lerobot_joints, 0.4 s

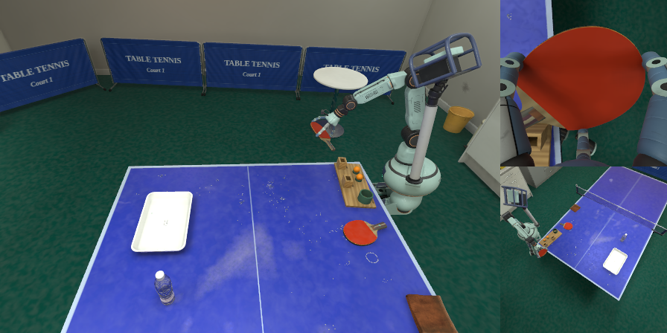R joints -22 4 113 -6 21 114, 489 199 200, 48 22 -85, 8 -98 -20, 142, tips 0 -86 144, 74 42 144, -73 41 145. Torso joints 153. Base. Camera 148 1757 1178, 36 -67 -65, -87 -50 3
{"j1.pos": -21.9, "j2.pos": 3.9, "j3.pos": 112.7, "j4.pos": -6.2, "j5.pos": 21.0, "j6.pos": 114.0, "grip.pos": 100, "thumb_x.pos": 0.0, "thumb_y.pos": -86.0, "thumb_z.pos": 143.7, "index_x.pos": 74.1, "index_y.pos": 41.6, "index_z.pos": 144.1, "middle_x.pos": -73.3, "middle_y.pos": 41.4, "middle_z.pos": 144.7, "t1.pos": 153.3, "forward.pos": 0.0, "left.pos": 0.0, "turn_left.pos": 0.0}

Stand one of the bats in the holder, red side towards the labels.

{"j1.pos": -21.9, "j2.pos": 3.8, "j3.pos": 112.7, "j4.pos": -6.3, "j5.pos": 21.0, "j6.pos": 114.0, "grip.pos": 98, "thumb_x.pos": -1.0, "thumb_y.pos": -56.3, "thumb_z.pos": 150.6, "index_x.pos": 55.2, "index_y.pos": 26.6, "index_z.pos": 150.3, "middle_x.pos": -48.7, "middle_y.pos": 17.5, "middle_z.pos": 151.7, "t1.pos": 153.3, "forward.pos": -80.7, "left.pos": 48.1, "turn_left.pos": 0.8}
